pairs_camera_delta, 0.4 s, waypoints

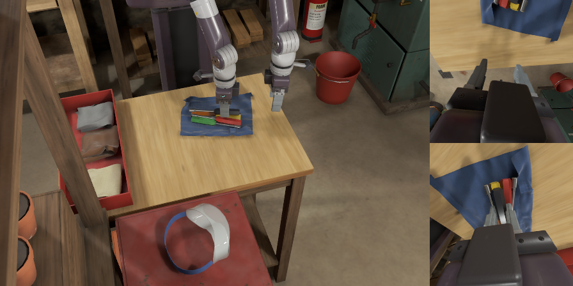R 34 -109 1491, 3 67 74, -10 74 -66, 22. L 196 -138 1447, -4 69 72, 2 -72 69, 60. Base. Camera 1874, -3 -68 -74

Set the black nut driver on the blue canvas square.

R: position x=-1 y=+2 z=+2 rotation rx=+0.0 ry=-0.1 rz=-0.1 grip=-22 | L: position x=+0 y=+0 z=+0 | base forward=+0 left=+0 turn_left=+0.0
